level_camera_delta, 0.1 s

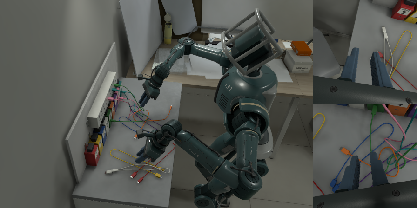R -59 1013 1182, -50 85 -16, -31 0 95, 19. L -51 915 740, -56 82 7, 13 0 99, 22. Base. Camera 1175, 1 65 76, 100 -2 0

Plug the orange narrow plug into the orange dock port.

R525503514501480498500 L500500500 B500500500
